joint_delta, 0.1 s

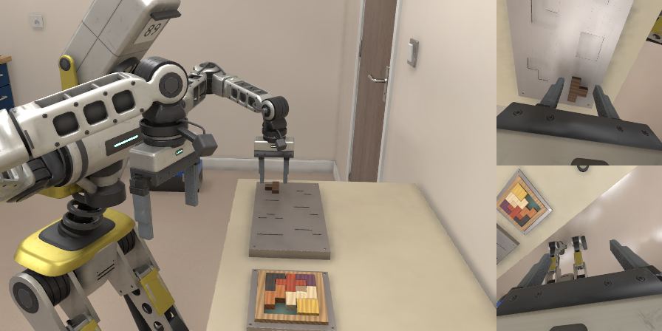R joints 125 50 -95 109 -61 103 -119, 370 -201 273, 0 0 -100, 0 -100 0, 110. L joints 68 105 -74 127 -89 82 -45, 270 425 70, 0 0 -100, -92 -39 0, 55. Torso joints 357. Base. Camera 779 -732 620, -42 83 -37, 89 46 0

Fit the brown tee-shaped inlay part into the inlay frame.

R501500500499500501500500 L514537470486501485448500 B500500500
